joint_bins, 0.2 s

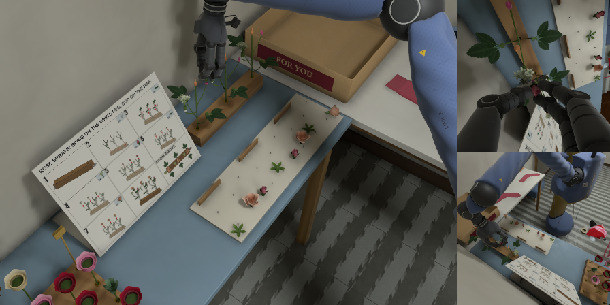R joints -3 130 -45 64 -44 69 -16, 428 -1064 233, 23 16 -96, -11 98 13, 5, tips 0 -14 176, 15 16 179, -15 10 178. Torso joints 473. Base. Camera 730 -60 1183, -22 -58 -78, -94 35 0

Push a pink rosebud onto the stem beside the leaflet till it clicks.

129 128 128 129 128 127 128 0 128 129 128 128 127 127 128 127 127 128 128 128 128
